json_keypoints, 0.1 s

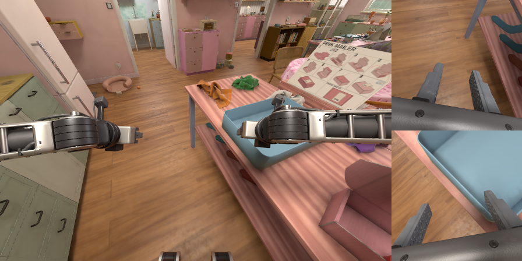R 442 -200 979, 64 -9 -77, -14 -99 0, 79. L 437 224 979, 68 -3 -74, -5 -100 -1, 40. Base. Head 0 45. Camera 121 0 1317, 71 0 -71, 0 -100 0
{"right": {"points": [365.4, -188.7, 1070.9, 448.8, -150.6, 979.0, 434.6, -248.6, 978.9]}, "left": {"points": [355.9, 227.9, 1066.9, 435.4, 194.1, 978.4, 438.6, 253.9, 978.7]}, "base": [0.0, 0.0, 0.000], "head": [0.001, 0.786]}

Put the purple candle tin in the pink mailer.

{"right": {"points": [366.1, -188.6, 1070.8, 449.5, -150.5, 978.9, 435.3, -248.6, 978.7]}, "left": {"points": [356.3, 227.8, 1066.8, 435.8, 194.0, 978.2, 439.0, 253.8, 978.5]}, "base": [58.2, -0.8, -0.010], "head": [0.002, 0.787]}
